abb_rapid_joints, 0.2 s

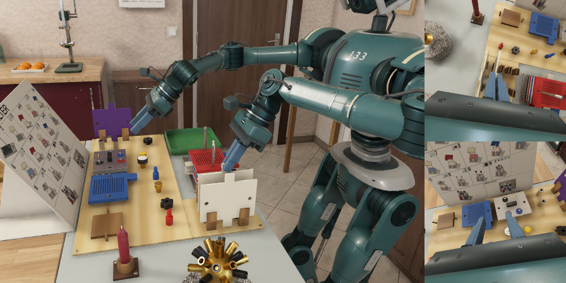R joints 85 21 -87 74 48 -64 -120, 692 -97 152, 70 1 -71, 1 -100 0, 44. L joints 94 50 -93 119 64 -79 73, 494 181 151, 49 1 -87, 1 -100 0, 3. Torso joints 463. Base. Camera 697 840 522, -22 -88 -41, -97 23 2
T_ROB_R: MoveAbsJ [85.5,21.3,-86.7,73.6,47.8,-64.4,-119.6], vmax, fine, tool0;
T_ROB_R: g_MoveTo 43.9;
T_ROB_L: MoveAbsJ [94.2,49.6,-93.0,118.7,64.3,-79.3,72.8], vmax, fine, tool0;
T_ROB_L: g_MoveTo 2.7;
Set_torso [463.1];
Set_base [0.0,0.0,0.0];

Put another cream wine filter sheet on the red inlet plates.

T_ROB_R: MoveAbsJ [85.4,21.3,-86.8,73.6,47.8,-64.3,-119.6], vmax, fine, tool0;
T_ROB_L: MoveAbsJ [98.6,49.8,-91.2,119.1,68.8,-81.1,70.1], vmax, fine, tool0;
T_ROB_L: g_MoveTo 0.0;
